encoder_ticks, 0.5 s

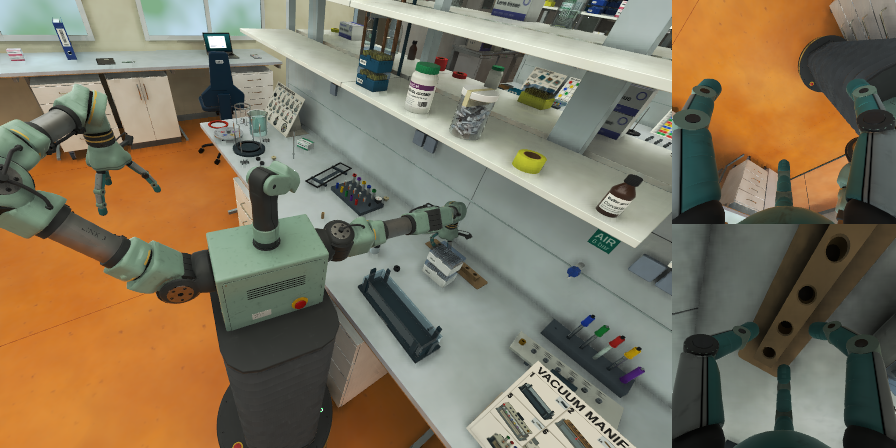R joints 103 91 -144 33 -78 70 -1, 156 -874 937, 2 -17 -99, -15 97 -17, 65, tips 0 -41 147, 35 20 147, -35 20 147. L joints 0 140 25 106 -73 114 -98, 319 319 1366, 0 0 -100, 0 -100 0, 142, tips 0 82 147, 71 -41 147, -71 -41 147. Torso joints 451. Base. Camera -535 122 1903, 67 -38 -64, -41 -91 11
3225,3085,414,2427,1164,2846,2040,65,0,-41,147,35,20,147,-35,20,147,2047,3637,2337,3253,1213,3344,933,142,0,82,147,71,-41,147,-71,-41,147,451,0,0,2048

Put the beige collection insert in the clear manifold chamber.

3072,3037,366,2383,1411,2792,1989,61,0,-37,147,32,18,147,-32,18,147,2048,3637,2337,3254,1214,3345,934,142,0,82,147,71,-41,147,-71,-41,147,451,0,0,2048
